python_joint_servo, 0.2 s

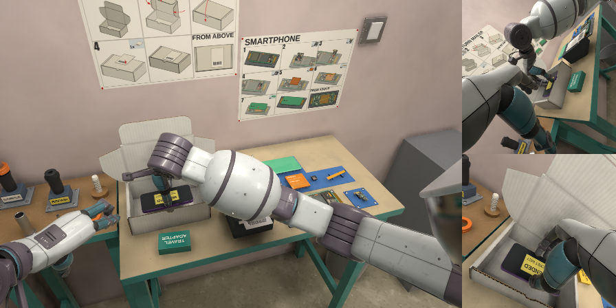R joints 80 1 -56 89 12 -96 57, 775 193 82, 2 0 -100, 100 -1 2, 47, tips 20 23 153, 30 88 154, 6 93 154. L joints 10 60 21 127 81 -46 -39, 598 377 151, 51 -6 -86, -53 76 -37, 119, tips 21 14 152, 30 -130 154, 6 -130 154. Torso joints 435. Base. Camera 123 214 712, 75 -25 -61, -31 -95 2
right.servo_j([1.394, 0.024, -0.985, 1.556, 0.215, -1.679, 0.999])
right.gripper.move(0.047)
right.move_thumb(0.020, 0.023, 0.153)
right.move_index(0.030, 0.088, 0.154)
right.move_middle(0.006, 0.093, 0.154)
left.servo_j([0.169, 1.042, 0.369, 2.222, 1.419, -0.810, -0.683])
left.gripper.move(0.119)
left.move_thumb(0.021, 0.014, 0.152)
left.move_index(0.030, -0.130, 0.154)
left.move_middle(0.006, -0.130, 0.154)
torso.move(0.435)
base.move(0.000, 0.000, 0.000)

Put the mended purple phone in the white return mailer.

right.servo_j([1.372, 0.032, -1.004, 1.519, 0.219, -1.630, 1.008])
right.gripper.move(0.033)
right.move_thumb(0.024, 0.055, 0.145)
right.move_index(0.030, 0.071, 0.150)
right.move_middle(0.006, 0.082, 0.152)
left.servo_j([0.167, 1.041, 0.371, 2.223, 1.420, -0.811, -0.683])
left.move_thumb(0.021, 0.013, 0.152)
